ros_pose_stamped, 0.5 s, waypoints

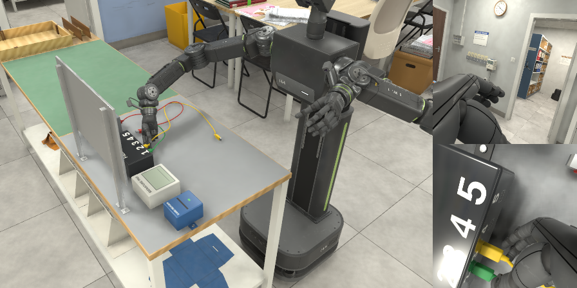R 634 -252 43, 39 88 -27, 2 -31 -95, 33, tips 7 23 106, 17 76 107, 4 60 104, -8 32 49, -18 31 46. L 488 339 397, 81 -35 -46, -52 -79 -32, 81, tips 13 10 103, 18 -89 104, 3 -89 105, -11 -90 102, -24 -88 86. Base. Camera 1152 828 912, -50 -63 -60, -79 62 1
right_pose: {position: {x: 0.6337, y: -0.2522, z: 0.0433}, orientation: {x: -0.790, y: 0.110, z: -0.168, w: 0.579}}
right_gripper: {position: 0.0325}
right_thumb: {thumb_x: 0.0073, thumb_y: 0.0229, thumb_z: 0.1062}
right_index: {index_x: 0.0172, index_y: 0.0758, index_z: 0.1066}
right_middle: {middle_x: 0.0042, middle_y: 0.0602, middle_z: 0.1040}
right_ring: {ring_x: -0.0079, ring_y: 0.0318, ring_z: 0.0494}
right_little: {little_x: -0.0178, little_y: 0.0314, little_z: 0.0460}
left_pose: {position: {x: 0.4882, y: 0.3386, z: 0.3973}, orientation: {x: 0.792, y: -0.322, z: 0.519, w: 0.012}}
left_gripper: {position: 0.0806}
left_thumb: {thumb_x: 0.0126, thumb_y: 0.0103, thumb_z: 0.1033}
left_index: {index_x: 0.0178, index_y: -0.0890, index_z: 0.1043}
left_middle: {middle_x: 0.0033, middle_y: -0.0895, middle_z: 0.1053}
left_ring: {ring_x: -0.0106, ring_y: -0.0901, ring_z: 0.1021}
left_little: {little_x: -0.0236, little_y: -0.0879, little_z: 0.0857}
base: {forward: 0.0000, left: 0.0000, turn_left: 0.000}

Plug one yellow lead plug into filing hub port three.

right_pose: {position: {x: 0.6338, y: -0.2521, z: 0.0437}, orientation: {x: -0.789, y: 0.106, z: -0.171, w: 0.581}}
right_gripper: {position: 0.0320}
right_thumb: {thumb_x: 0.0127, thumb_y: 0.0327, thumb_z: 0.1044}
right_index: {index_x: 0.0176, index_y: 0.0731, index_z: 0.1055}
right_middle: {middle_x: 0.0025, middle_y: 0.0843, middle_z: 0.1047}
right_ring: {ring_x: -0.0080, ring_y: 0.0318, ring_z: 0.0495}
right_little: {little_x: -0.0176, little_y: 0.0315, little_z: 0.0460}
left_pose: {position: {x: 0.4879, y: 0.3386, z: 0.3974}, orientation: {x: 0.792, y: -0.322, z: 0.519, w: 0.011}}
base: {forward: -0.0003, left: -0.0001, turn_left: 0.000}
